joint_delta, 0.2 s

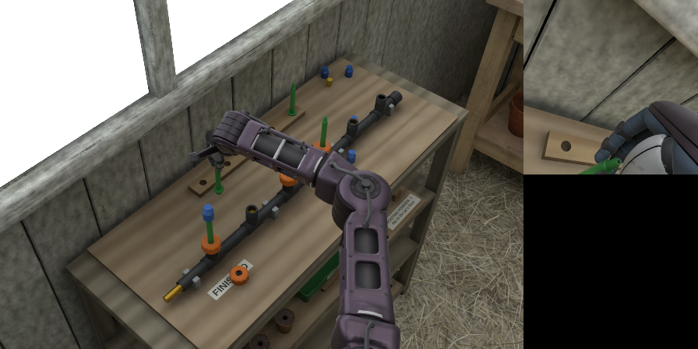R joints 94 59 -92 72 66 -65 47, 604 -419 1021, 0 0 -100, 88 -48 0, 5, tips 12 30 104, 20 48 105, 5 47 105, -8 36 48, -18 35 43. Torso joints 662. Base. Camera -57 175 1960, 45 -50 -74, -74 -67 1

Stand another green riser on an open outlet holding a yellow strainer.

R499501500498502502498495t500507498i499496499m500497498r500499500l500500500 B499531500
